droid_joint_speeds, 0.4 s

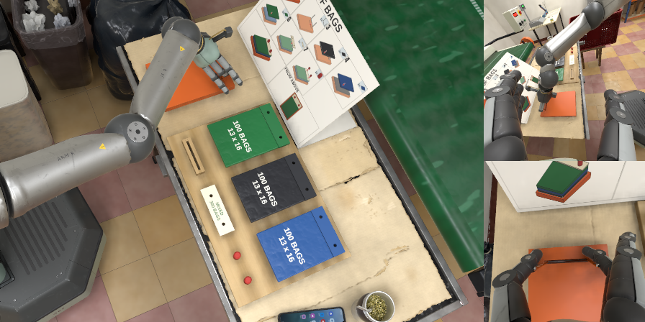R joints 70 4 -73 49 -55 -46 -149, 775 -29 827, 55 -6 -83, -16 -99 -4, 64, tips 0 -45 145, 23 90 139, 0 36 147, -23 90 139. L joints 72 56 -52 94 -65 41 121, 567 140 1128, 2 -91 -41, -93 14 -35, 126, tips 0 76 145, 23 -74 147, 0 -74 147, -23 -74 147. Torso joints 701. Base. Camera 281 -617 2013, 29 24 -93, 82 -56 12

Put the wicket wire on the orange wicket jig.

[-0.01, 0.01, -0.01, 0.02, 0.01, 0.00, 0.01, 0.64, 0.000, 0.004, -0.003, 0.000, -0.002, 0.002, 0.000, -0.008, -0.002, 0.000, -0.002, 0.002, 0.00, 0.00, 0.00, 0.00, 0.00, 0.00, 0.00, 0.00, 0.000, 0.000, 0.000, 0.000, 0.000, 0.000, 0.000, 0.000, 0.000, 0.000, 0.000, 0.000, 0.000, 0.000, 0.000, 0.000]
